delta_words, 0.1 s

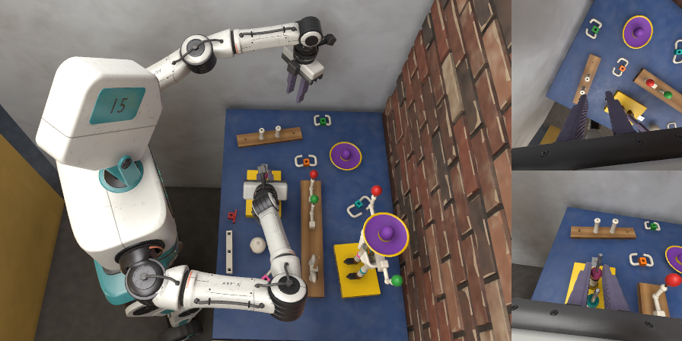R 44 1350 652, 2 70 72, 100 0 -2, 20. L 136 1177 848, -7 100 -5, 63 0 -78, 34. Base. Camera 1474, 1 90 44, 100 -1 0

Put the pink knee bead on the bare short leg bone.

R down 11 tipaway 0 close 20 L right 0
